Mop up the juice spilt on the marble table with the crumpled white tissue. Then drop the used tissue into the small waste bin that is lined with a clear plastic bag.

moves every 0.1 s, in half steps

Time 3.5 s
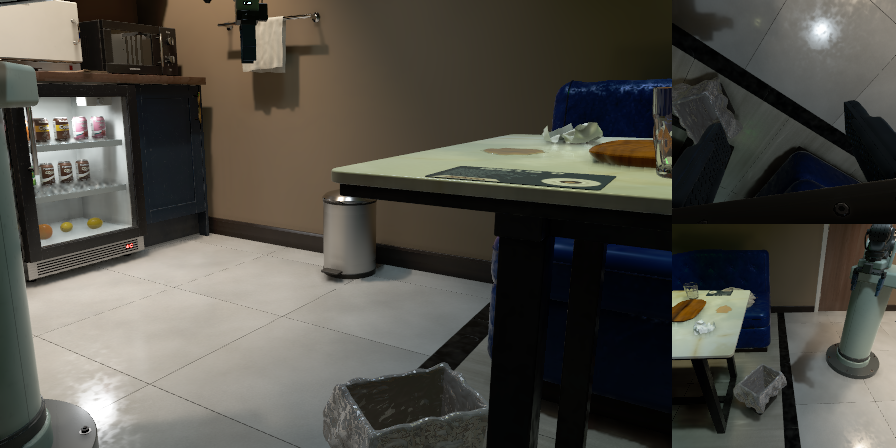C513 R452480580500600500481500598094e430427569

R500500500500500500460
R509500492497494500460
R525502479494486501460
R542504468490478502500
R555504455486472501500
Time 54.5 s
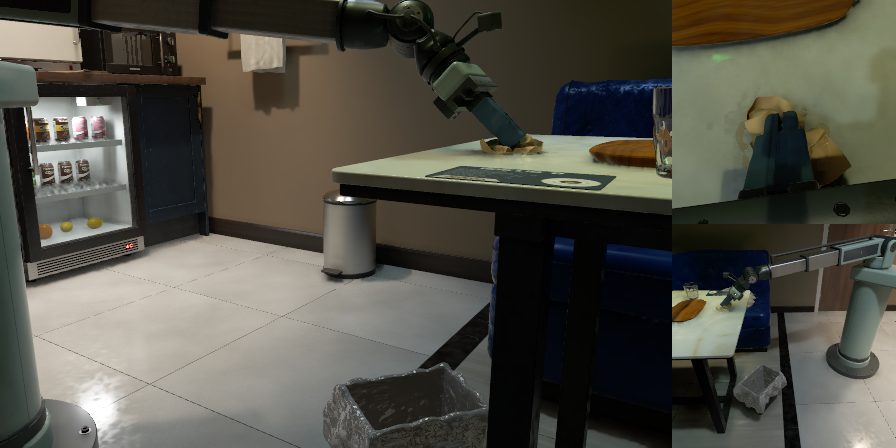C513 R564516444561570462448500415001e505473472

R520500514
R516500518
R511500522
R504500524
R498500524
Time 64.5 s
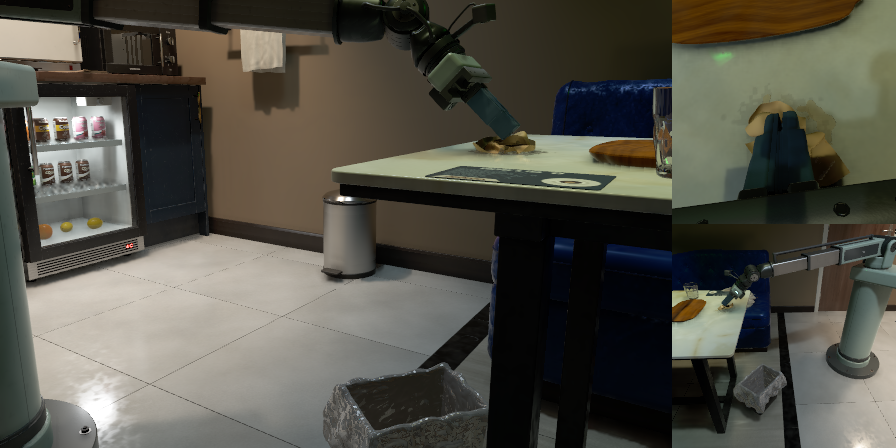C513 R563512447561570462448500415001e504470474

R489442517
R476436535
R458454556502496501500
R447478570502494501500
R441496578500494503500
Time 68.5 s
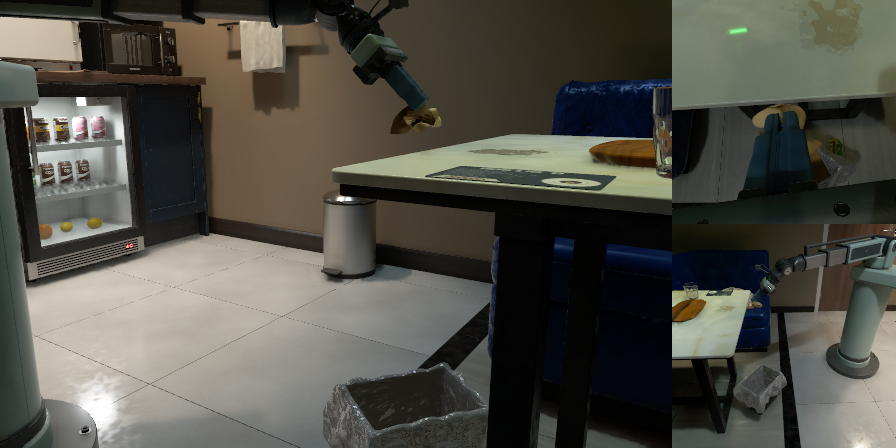C513 R535505482562572468454500411001e476460502

R446572546502498504500
R452590543
R465600533
R480606525502500504500
R490610515
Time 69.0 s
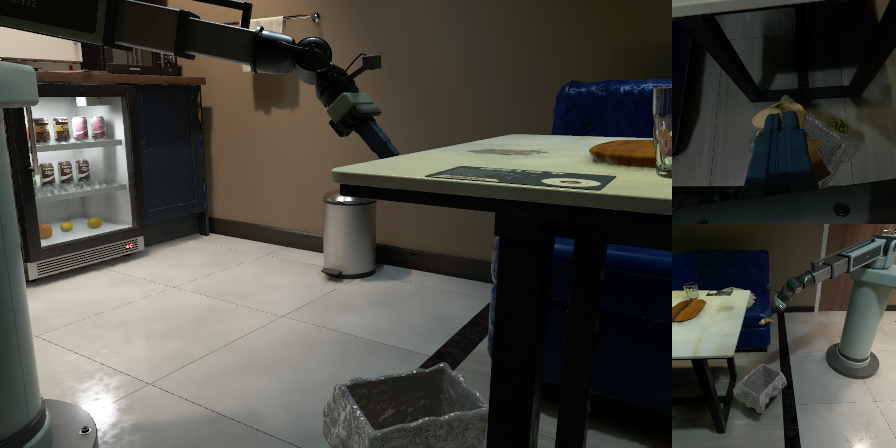C513 R526527491560574469455500411001e467479510

R499612507502498504500
R506614502
R513614497502500504500
R514610496502500504500
R515612494
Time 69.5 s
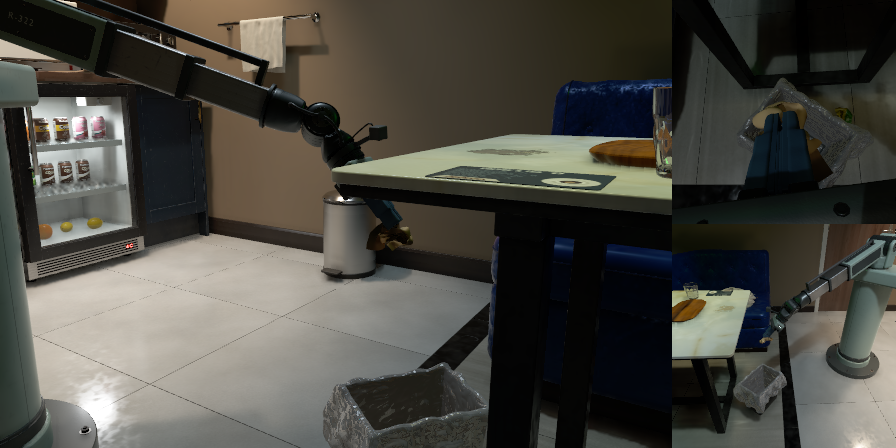C513 R528559491558576471455500411001e471504510

R515612494502498501500
R517614496502498504500
R517612496
R517612496502500504500
R514612496
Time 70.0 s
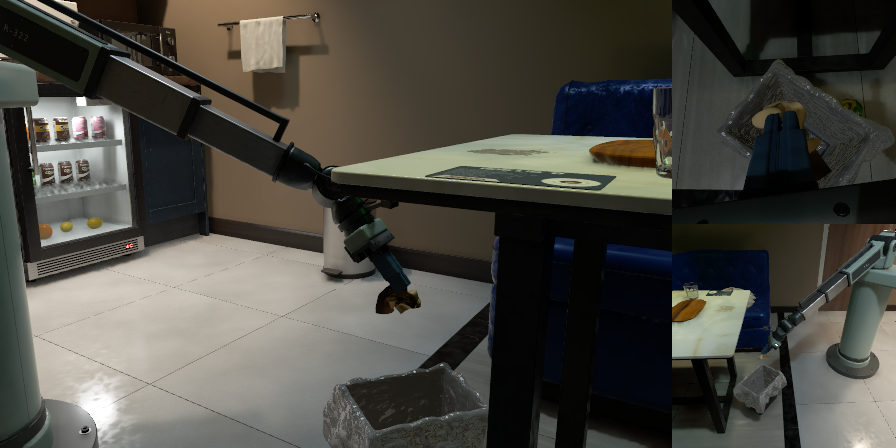C513 R532588490557578472456500410001e477530508

R515610497503500503500
R515612497
R515608494500498503500
R514602493500498503500
R512590495
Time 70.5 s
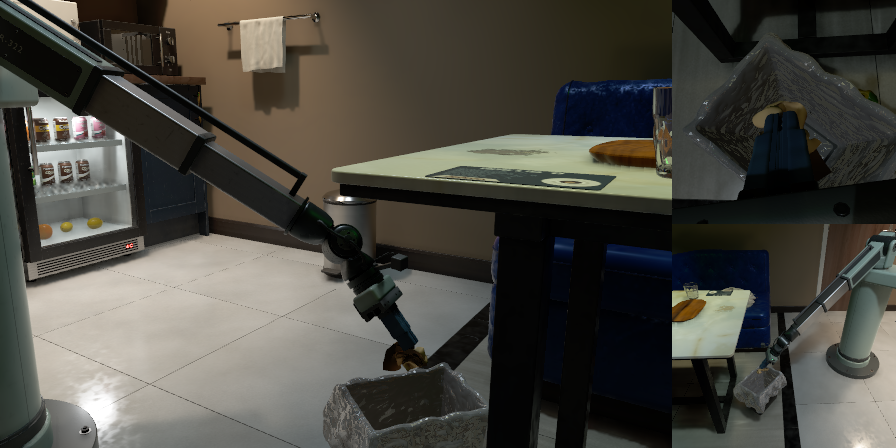C513 R536616489556579473457500410001e483555506

R509584495502500504500
R509568495
R507554495
R504528498
R501510498
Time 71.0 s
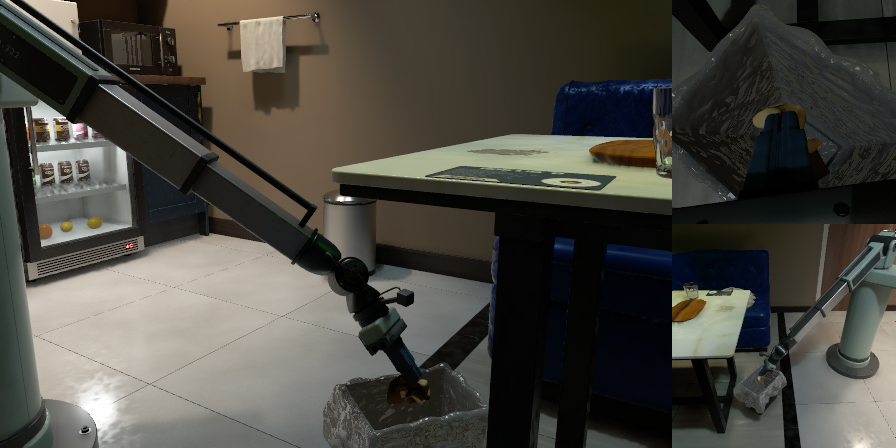C513 R538630488554580474457500410001e487569505

hold
hold
hold
R500500500500500500540
R500500500500500500540
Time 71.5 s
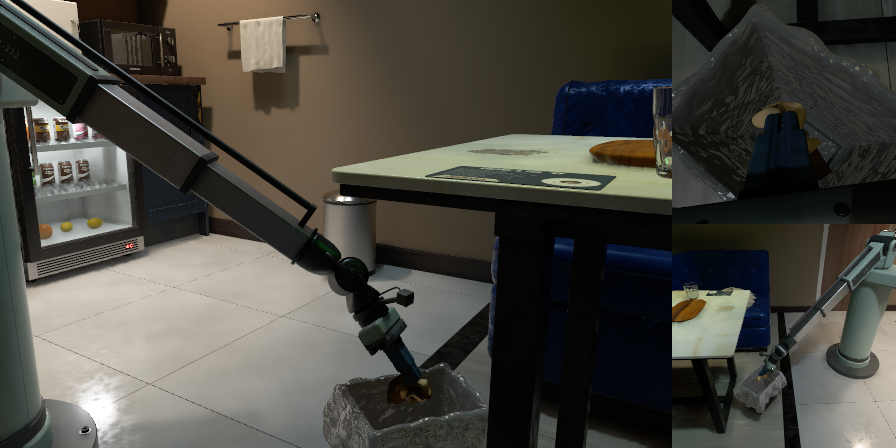C513 R538630488554580474457500410001e487569504

R500500500500500500540
R500500500500500500540
R500500500500500500540
R500500500500500500540
R500500500500500500533
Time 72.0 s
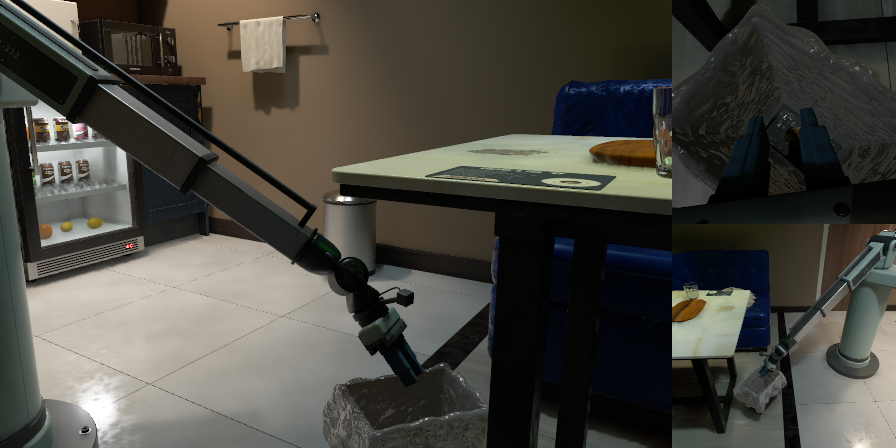C513 R538630488554580474457500410032e487569504

hold
hold
hold
R499494502500500500540
R491478505500500500540
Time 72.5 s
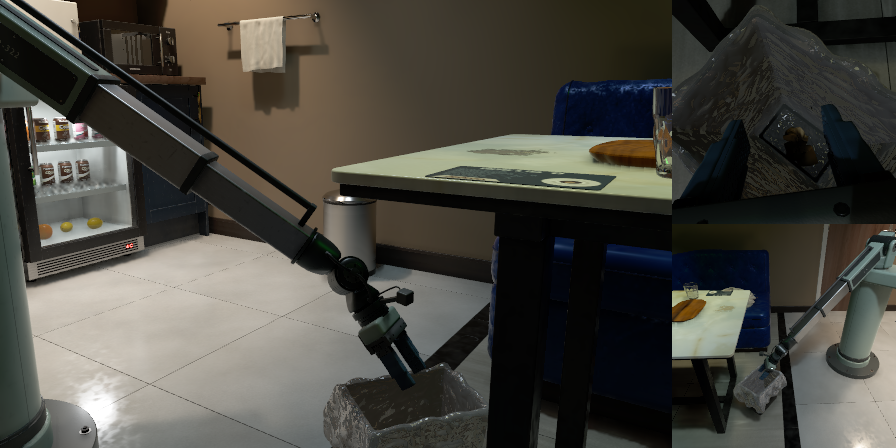C513 R538629488554580474457500410064e486569505

R481456510500500500534
R470432514
R463414516
R461412519
R463416519
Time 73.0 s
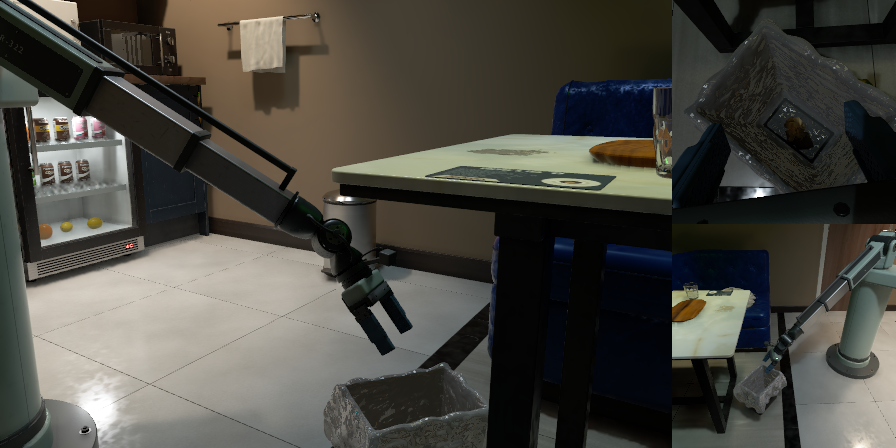C513 R529610492554580474457500410094e478552508

R473434514
R478454508
R492478504
hold
R500500500
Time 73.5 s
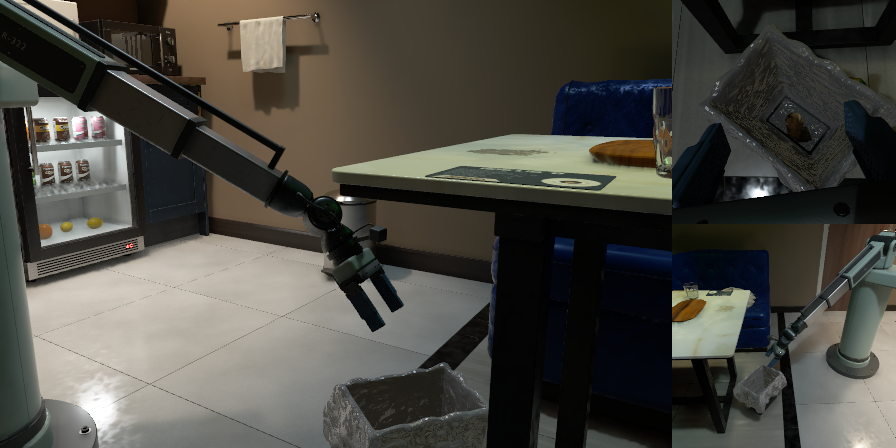C513 R526601494554580474457500410094e473543510

hold
hold
hold
hold
hold
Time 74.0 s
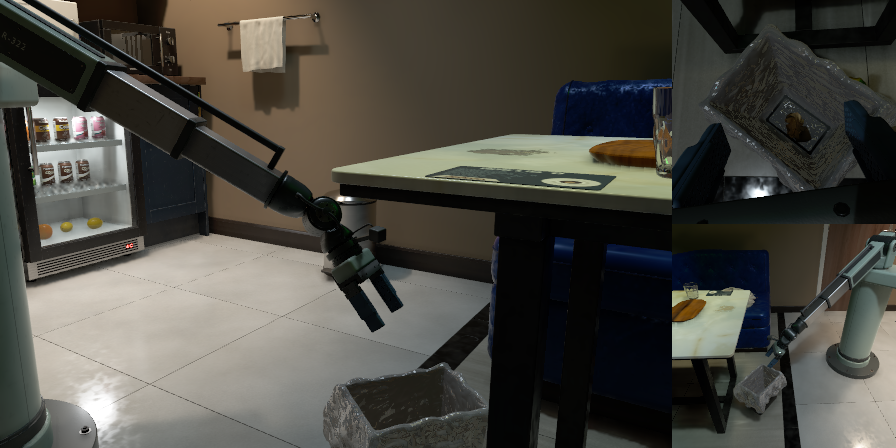C513 R526602494554580474457500410094e473543510

hold
hold
hold
hold
hold
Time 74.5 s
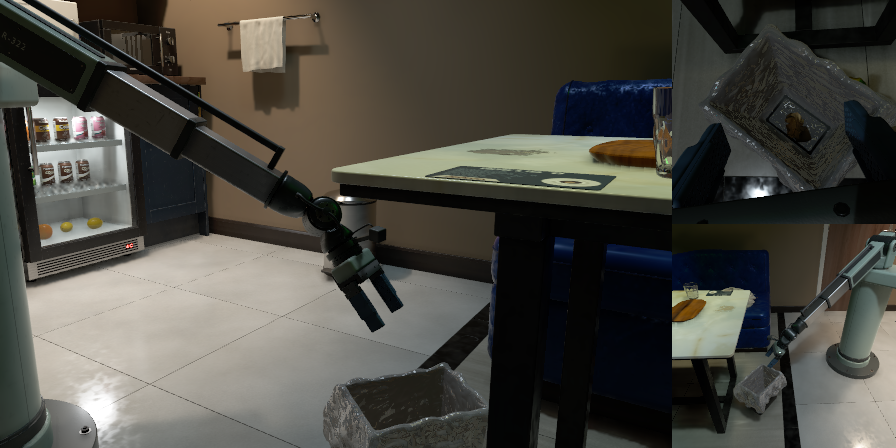C513 R526602494554580474457500410094e473543510

hold
hold
hold
hold
hold
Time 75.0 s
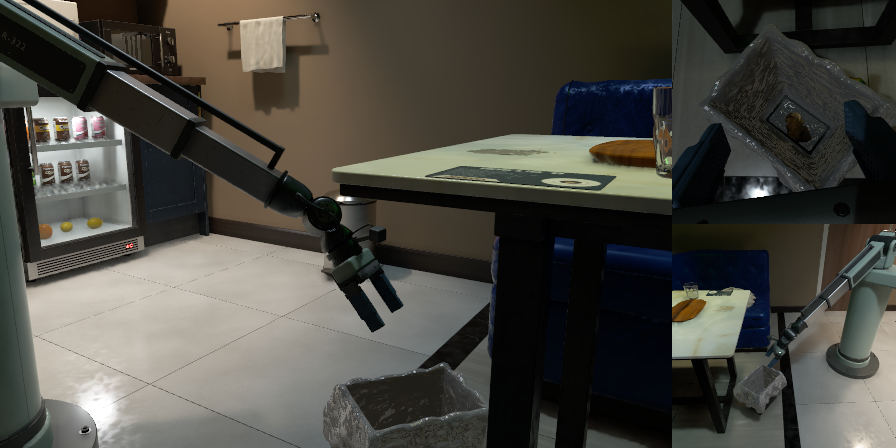C513 R526602494554580474457500410094e473543510

done
